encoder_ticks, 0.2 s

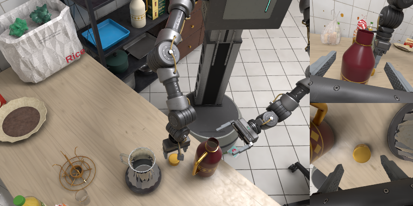R joints 79 23 -121 53 -55 11 -74, 616 -331 94, 0 0 -100, 34 -94 0, 84. L joints 57 9 -109 62 27 10 -110, 615 -118 197, 42 -90 -9, -91 -42 0, 110. Torso joints 829. Camera 1117 -414 1151, -60 -1 -80, 1 100 -1
2947,2315,674,2654,1422,2179,1209,84,2692,2148,812,2750,2360,2164,797,110,829

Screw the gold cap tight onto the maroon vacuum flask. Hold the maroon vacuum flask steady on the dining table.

2909,2290,664,2592,1449,2194,1192,84,2677,2082,833,2641,2349,2205,817,110,829
